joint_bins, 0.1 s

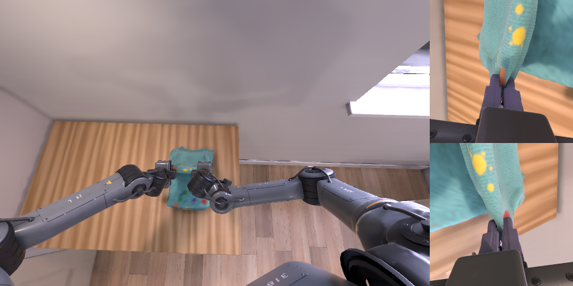R joints 21 20 -77 97 46 -88 -34, 402 -71 156, 39 -20 -90, 79 -41 44, 8. L joints 70 26 -116 95 -31 -36 28, 470 63 156, 40 -20 -90, -80 41 -44, 7. Torso joints 649. Base. Camera 211 -24 956, 33 -16 -93, -43 -90 0

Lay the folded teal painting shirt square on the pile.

131 128 119 127 130 130 133 12 126 130 124 130 139 123 122 13 128 128 128 128
